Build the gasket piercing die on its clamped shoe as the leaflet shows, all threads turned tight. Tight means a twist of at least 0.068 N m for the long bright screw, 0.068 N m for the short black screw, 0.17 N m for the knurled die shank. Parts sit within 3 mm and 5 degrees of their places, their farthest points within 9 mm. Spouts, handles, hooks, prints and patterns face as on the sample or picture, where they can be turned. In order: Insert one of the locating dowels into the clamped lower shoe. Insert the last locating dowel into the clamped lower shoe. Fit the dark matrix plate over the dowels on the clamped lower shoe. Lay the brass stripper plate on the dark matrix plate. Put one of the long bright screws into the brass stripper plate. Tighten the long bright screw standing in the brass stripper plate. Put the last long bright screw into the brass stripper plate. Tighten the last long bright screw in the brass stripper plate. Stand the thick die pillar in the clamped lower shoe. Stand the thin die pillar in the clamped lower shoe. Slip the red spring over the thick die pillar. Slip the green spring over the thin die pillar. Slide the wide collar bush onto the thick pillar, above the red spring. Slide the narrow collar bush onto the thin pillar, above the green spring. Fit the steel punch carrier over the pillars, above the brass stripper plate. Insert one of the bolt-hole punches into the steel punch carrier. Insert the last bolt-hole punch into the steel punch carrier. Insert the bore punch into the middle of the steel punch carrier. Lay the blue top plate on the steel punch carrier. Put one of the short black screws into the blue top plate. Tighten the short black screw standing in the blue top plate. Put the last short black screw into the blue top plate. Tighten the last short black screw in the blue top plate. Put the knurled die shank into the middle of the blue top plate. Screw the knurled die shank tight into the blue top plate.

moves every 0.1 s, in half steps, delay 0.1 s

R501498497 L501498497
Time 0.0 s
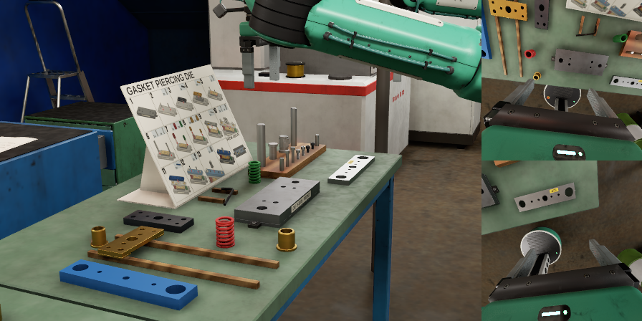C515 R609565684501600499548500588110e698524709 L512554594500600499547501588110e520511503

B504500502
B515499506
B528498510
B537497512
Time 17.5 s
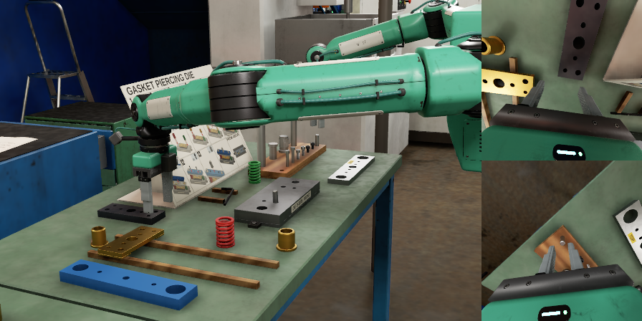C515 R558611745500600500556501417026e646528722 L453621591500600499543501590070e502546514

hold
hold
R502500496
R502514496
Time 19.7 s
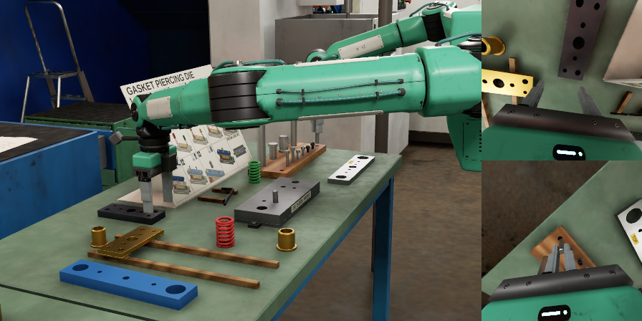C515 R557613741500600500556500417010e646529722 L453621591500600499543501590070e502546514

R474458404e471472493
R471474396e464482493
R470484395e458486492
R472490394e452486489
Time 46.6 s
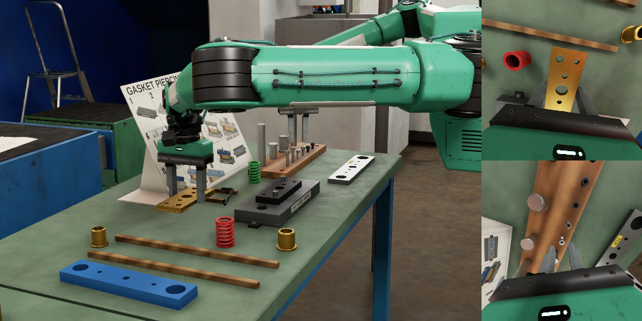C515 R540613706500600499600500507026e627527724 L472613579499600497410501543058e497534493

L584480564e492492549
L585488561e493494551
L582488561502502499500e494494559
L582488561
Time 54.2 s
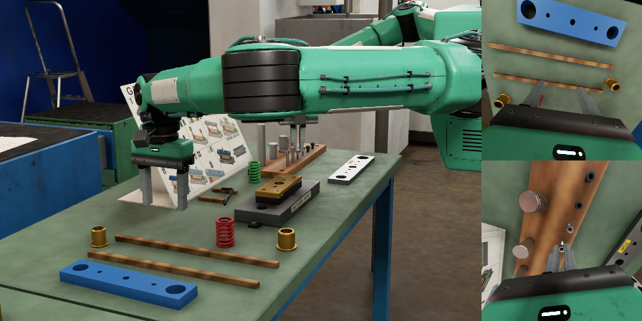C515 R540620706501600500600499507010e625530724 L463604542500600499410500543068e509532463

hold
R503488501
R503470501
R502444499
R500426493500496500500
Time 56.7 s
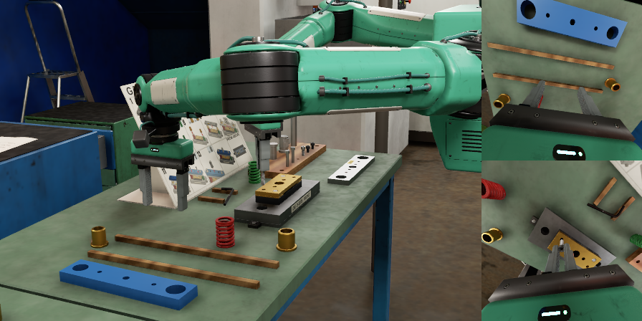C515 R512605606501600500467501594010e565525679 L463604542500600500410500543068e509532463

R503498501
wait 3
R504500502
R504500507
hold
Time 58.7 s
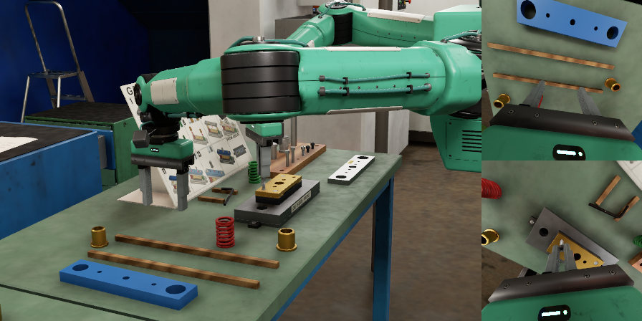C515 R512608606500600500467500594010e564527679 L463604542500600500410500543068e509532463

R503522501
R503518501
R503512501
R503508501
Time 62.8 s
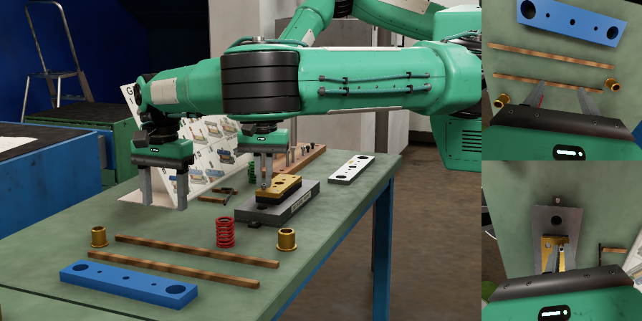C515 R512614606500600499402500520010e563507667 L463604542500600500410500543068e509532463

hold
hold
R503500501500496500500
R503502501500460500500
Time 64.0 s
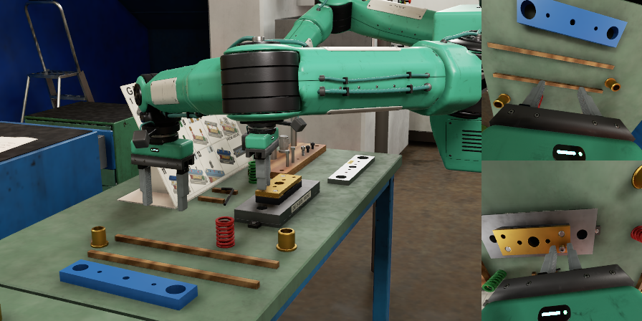C515 R512615606501600500479500402021e562518673 L463604542500600500410500543068e509532463

R503498501500384500500
R503498501499384498500
R503498501500386500500e499518506
R503498501500384500500
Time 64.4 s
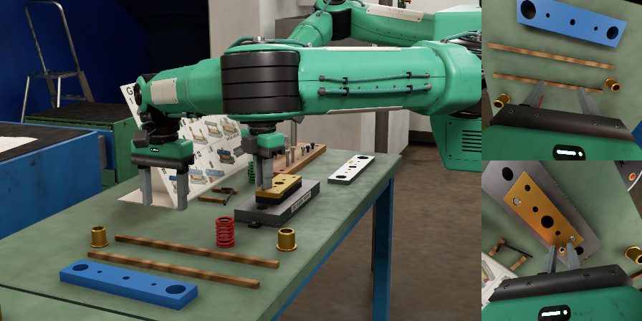C515 R512615606502600500563499422021e563523675 L463604542500600500410500543068e509532463

R503498501500384500500
R503498501499384498500e499514503
R503498501499384498500
R503498501500384500500
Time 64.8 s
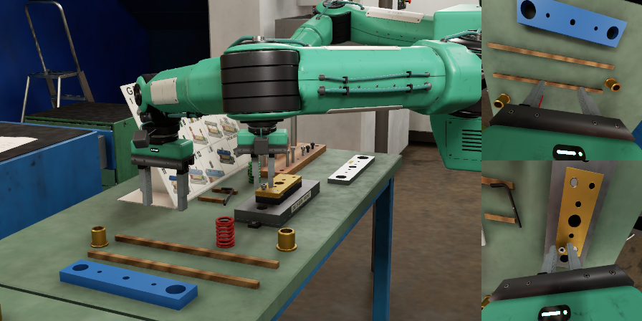C515 R512615606501600501600499501021e563525676 L463604542500600499410500543068e509532463

R503498501500384500500
R503498501500384500500e501512504
R501498502498384501500
R501498502499386498500
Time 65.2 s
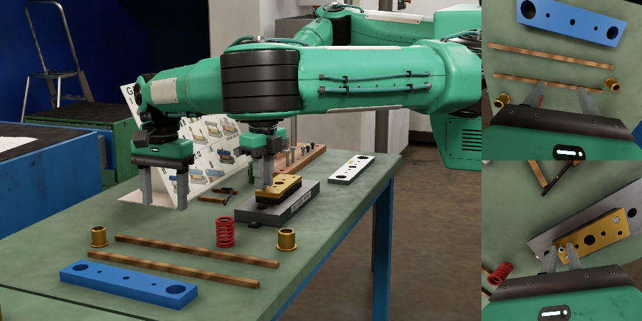C515 R512615606500600501570499571021e563528678 L463604542500600500410500543068e509532463

R503498501500386500500e499508498
R503496501500390500500
R503496501500398500500
R503498501500434500500
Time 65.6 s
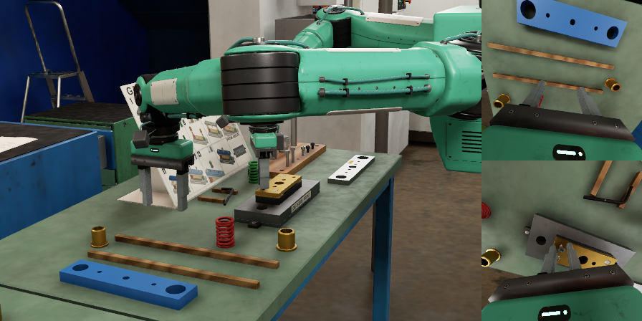C515 R512615606500600500482500598021e563530679 L463604542500600500410500543068e509533463

R503500501500474500500
hold
hold
R503498501500500500479
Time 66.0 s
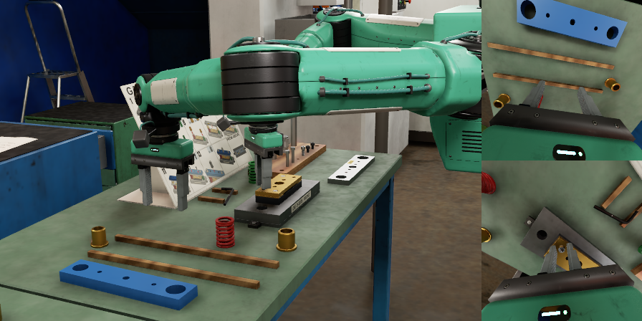C515 R512615606500600500462500592021e564531679 L463604542500600500410500543068e509532463

hold
hold
hold
R503498501500504500500
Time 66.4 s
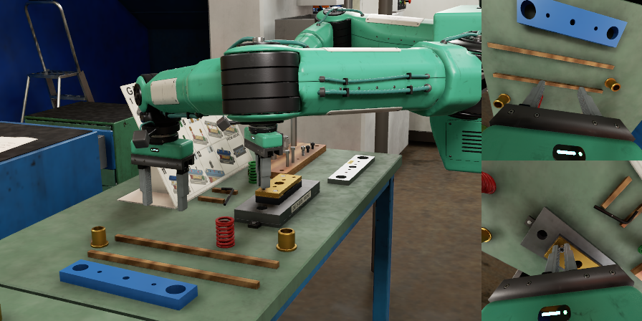C515 R512615606500600500462500592010e563531679 L463604542500600500410500543068e509532463

R503498501500542500500
R503498501501588502500
R503498501501610502500e496488491
R503498501500614500500
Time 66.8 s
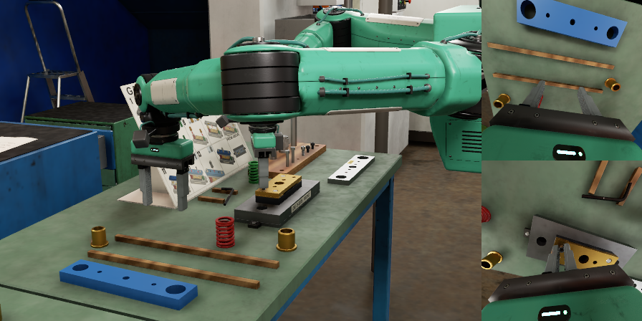C515 R512615606500600500505500600010e563530679 L463604542500600499410500543068e509532463

R503498501500616500500
R503498501500616500500
R503498501500616500500e498494497
R503498501500614500500
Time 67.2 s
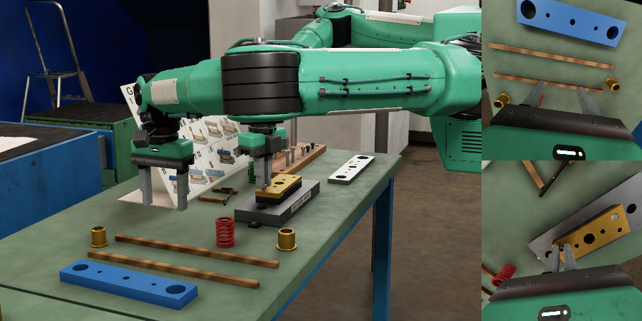C515 R512615606501600500581499559010e563528678 L463604542500600500410500543068e509533463

R503498501500616500500e497488492
R503498501500616500500
R502498499500616500500
R502498499500616500500
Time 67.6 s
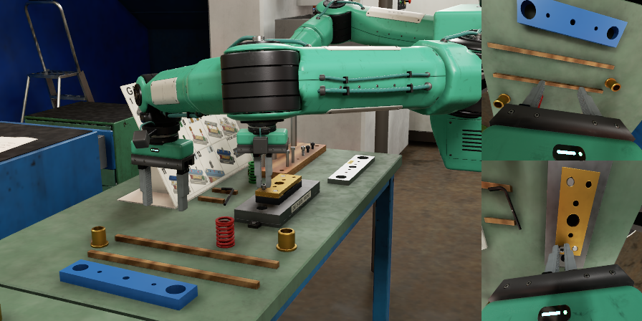C515 R512615606502600500596498473010e563525677 L463604542500600500410500543068e509532463

R502498499500614500500e498484489
R502498499500614500500
R502498499500618500500
R500500500500616500500
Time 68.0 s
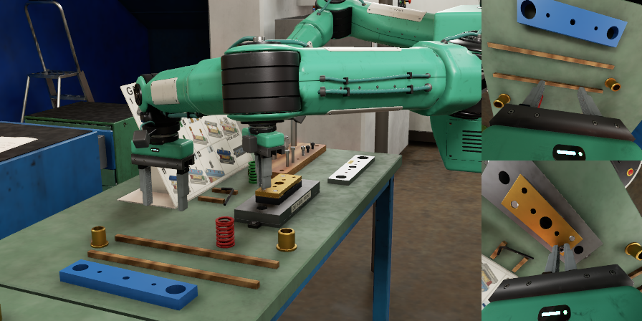C515 R512615606502600499540498408010e563522675 L463604542500600500410500543068e509532463

R500500500500616500500
R500500500503616501500e497478485
R501500502502616499500
R501500502500614500500
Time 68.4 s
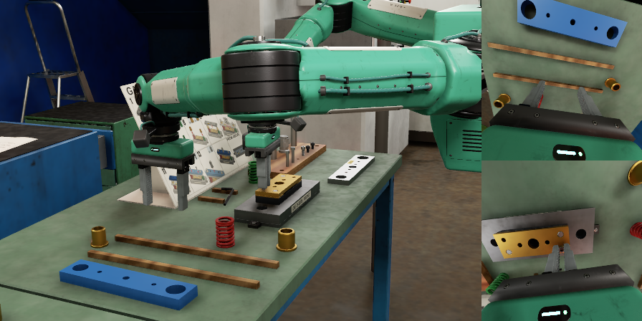C515 R512615606501600499454499411010e563517673 L463604542500600500410500543068e509532463

R501500502501616502500
R501500502501618502500e496474476
R501500502500618500500
R501500502502612499500
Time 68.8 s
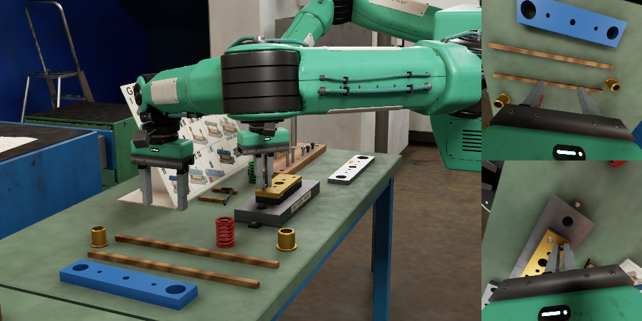C515 R512615606500600498402500481010e562512670 L463604542500600500410500543068e509532463

R502500503502576499500
R502500503500530500500
hold
hold
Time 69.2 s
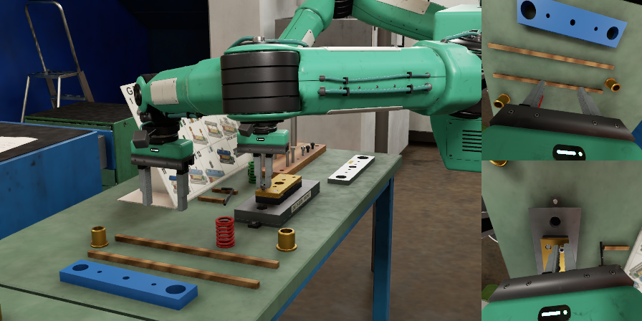C515 R512615606500600499403500526010e562508667 L463604542500600500410500543068e509532463

R503498501500500500500
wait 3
R504498502500500500511
hold
hold
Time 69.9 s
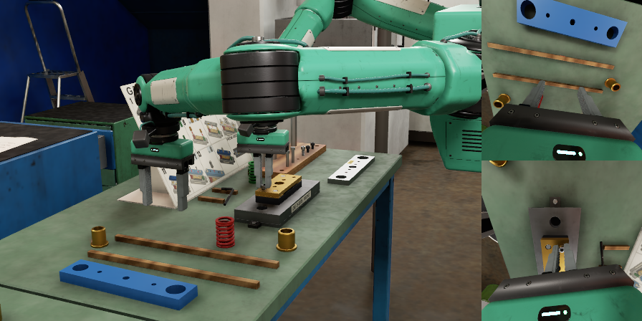C515 R512615606500600499404500526012e562508667 L463604542500600500410500543068e509532463

hold
R503498501500488500500
R503498501500444500500
R501500502500402500500
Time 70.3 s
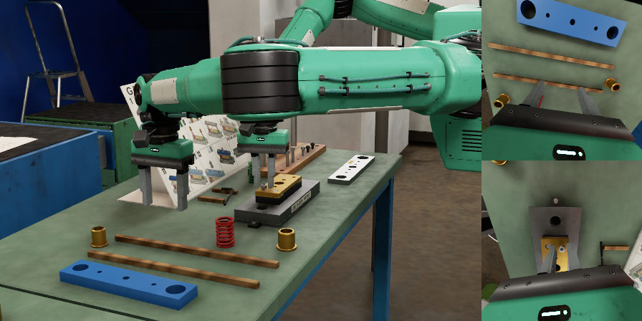C515 R512615606500600499403500523021e562508667 L463604542500600500410500543068e509532463

R501500502500386500500
R503498501498384501500
R503498501498384501500
R503500501500384500500e498522508
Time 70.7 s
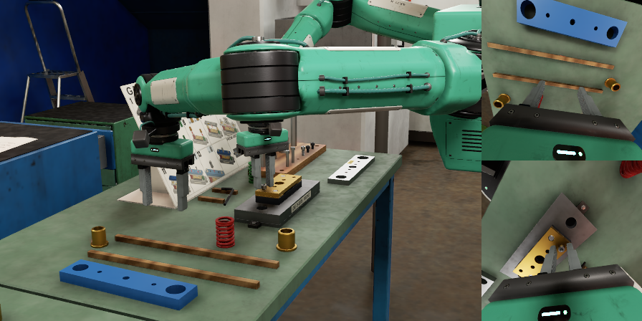C515 R512615606501600499416500445021e562515671 L463604542500600500410500543068e509532463

R503498501500384500500
R503498501500384500500
R503498501498384501500
R504498502498384501500
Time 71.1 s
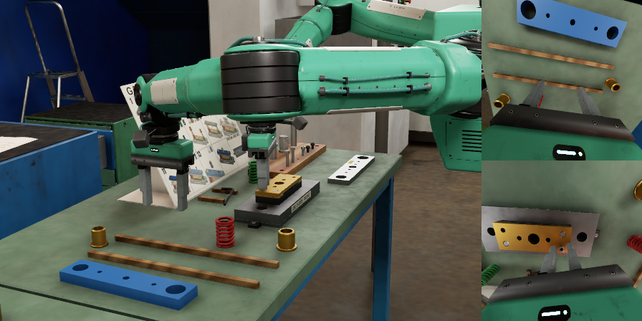C515 R512615606502600499490500400021e562519674 L463604542500600500410500543068e509532463

R504498502500384500500
R503498501500384500500e497514499
R502500499500384500500 L503498501
R501498502500384500500
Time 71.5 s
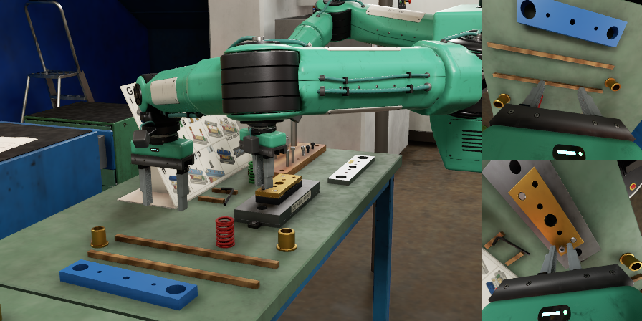C515 R512615606502600500572499430021e563523676 L463604542500600499410500543068e509532463

R502498503500384500500
R503498501500386500500
R503500501500384500500e498512501
R503498501499384498500
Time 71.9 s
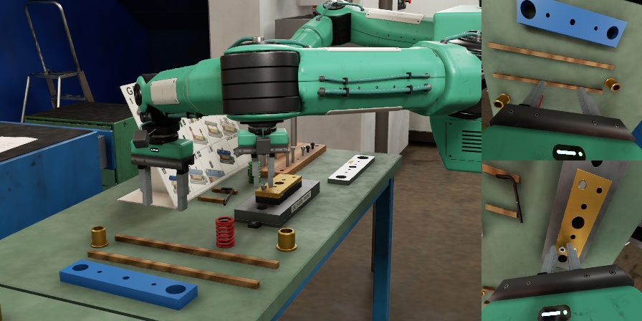C515 R512615606501600501600499501021e563527677 L463604542500600500410500543068e509532463

R503498501499384498500
R503498501500384500500
R501498502500384500500e500506500
R503498501500384500500
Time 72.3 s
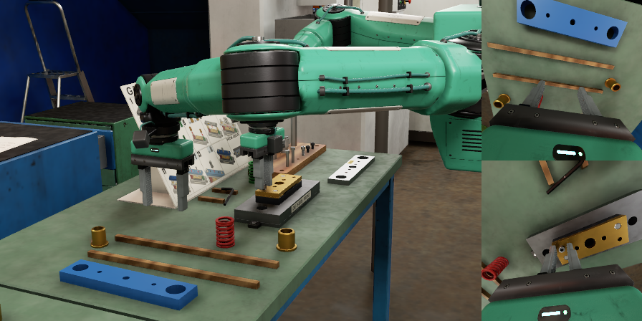C515 R512615606500600501553499585021e563529678 L463604542500600500410500543068e509532463

R503498501500384500500
R503498501500394500500
R503498501500438500500
R503498501500480500500
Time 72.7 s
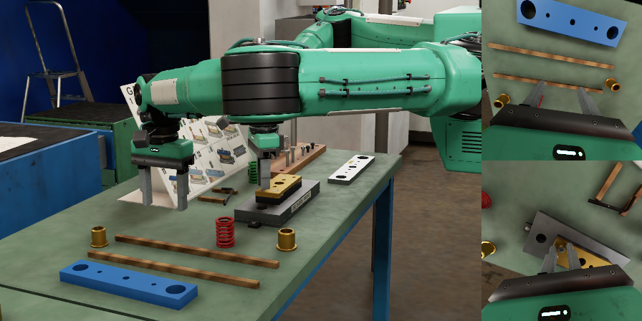C515 R512615606500600500470500595021e564531679 L463604542500600500410500543068e509533463

hold
hold
R501498502500502500479
hold
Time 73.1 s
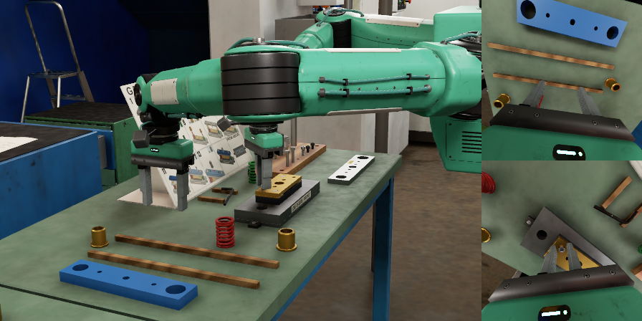C515 R512615606500600500462500592021e564531679 L463604542500600500410500543068e509533463

hold
hold
R503500501500510500500
R503500501501554502500
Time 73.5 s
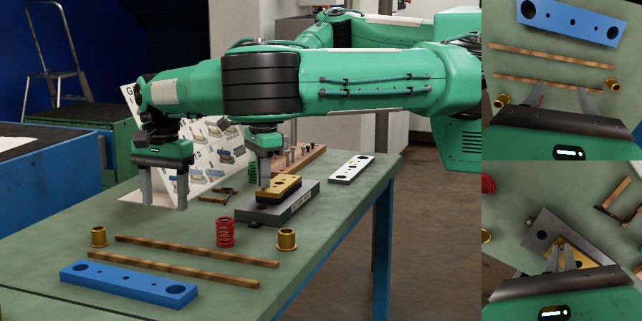C515 R512615606500600500462500593010e563531679 L463604542500600500410500543068e509533463

R504500502501596502500e497494495
R504500502500612500500
R503500501500616500500e496490491
R503500501500616500500
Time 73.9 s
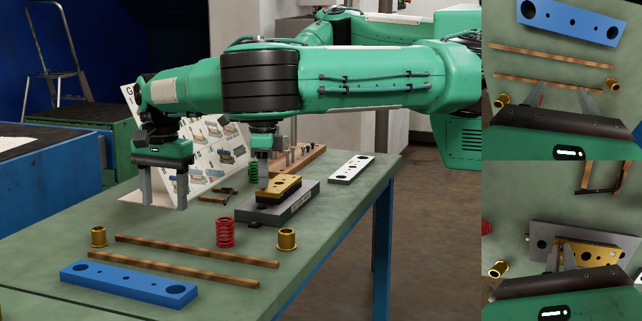C515 R512615606500600501522499598010e563530678 L463604542500600500410500543068e509532463

R503500501500616500500
R503500501500616500500
R503500501500616500500e497490492
R503500501500616500500
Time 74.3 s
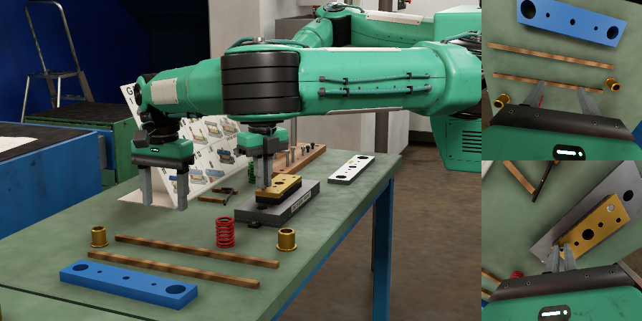C515 R512615606501600501590499544010e563528677 L463604542500600500410500543068e509532463

R503500501500616500500
R503500501500616500500
R502500499500616500500
R502500499500616500500e496488491
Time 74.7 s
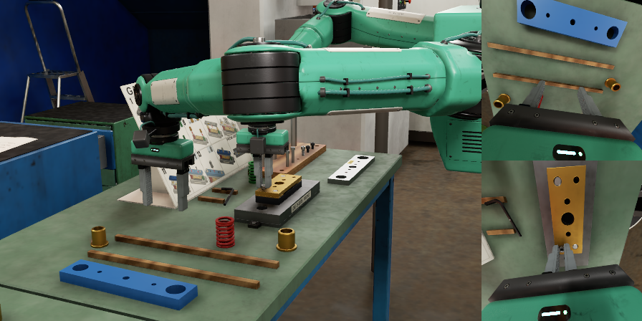C515 R512615606502600500590498457010e563525677 L463604542500600500410500543068e509533463

R502500499500616500500
R502500499500616500500
R500500500500614500500e498484489
R500500500500614500500
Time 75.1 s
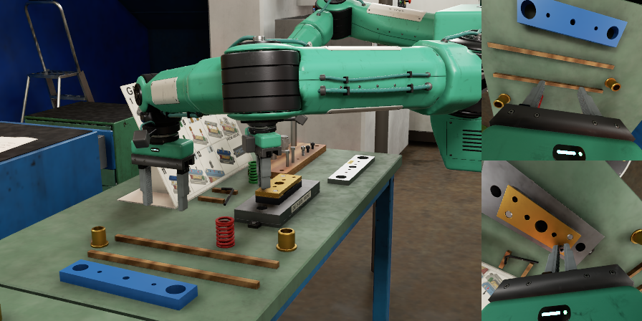C515 R512615606502600499523498403010e563522675 L463604542500600499410500543068e509532463

R500500500501616502500
R501500502503616501500
R501500502500616500500e497476481
R501500502500616500500
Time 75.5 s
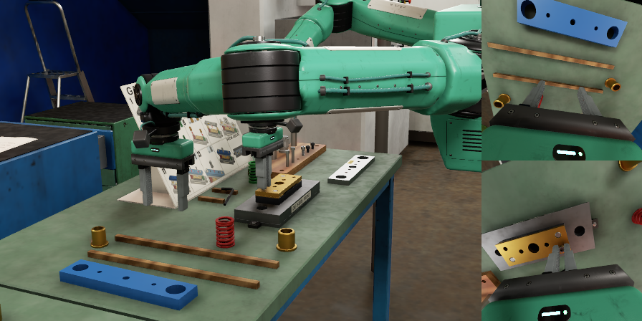C515 R512615606501600498448499415010e563517673 L463604542500600500410500543068e509532463

R501500502500616500500
R501500502502616499500
R501500502502604499500
R502500503500562500500
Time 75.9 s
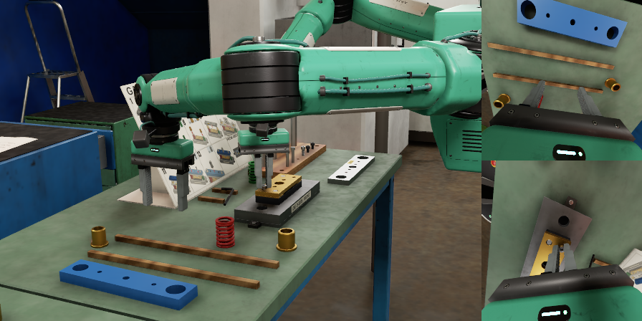C515 R512615606500600498400500498010e562511669 L463604542500600500410500543068e509532463

R502500503501520502500
hold
hold
R502500503500500500511
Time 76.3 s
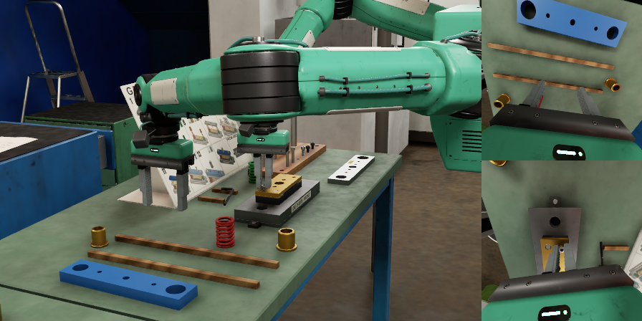C515 R512615606500600499403500526010e562508667 L463604542500600500410500543068e509532463

hold
hold
hold
R503498498501488502500
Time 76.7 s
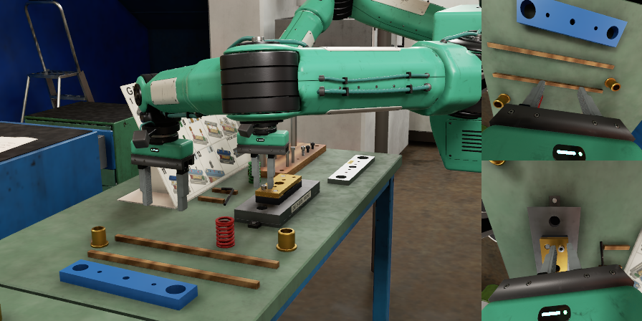C515 R512615606500600499404500526021e562509667 L463604542500600499410500543068e509532463

R503498498500444500500
R503498501500402500500
R502498503500388500500
R504498502500384500500
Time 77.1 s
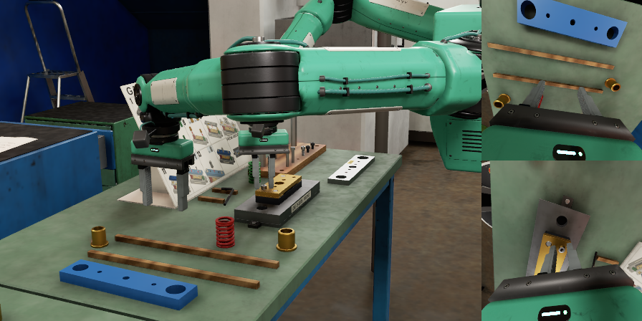C515 R512615606500600499401500486021e562512670 L463604542500600500410500543068e509532463

R503498501500384500500
R503498501500384500500
R503498501498384501500e498522508
R503500501499384498500
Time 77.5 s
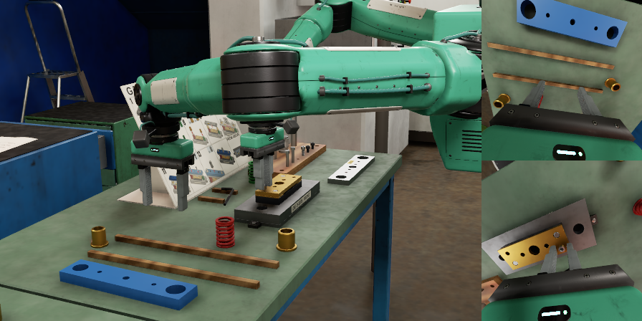C515 R512615606501600499448500414021e563518673 L463604542500600500410500543068e509532463

R503498501500384500500
R503498501500384500500
R503498501500386500500
R504498502500384500500e499514503
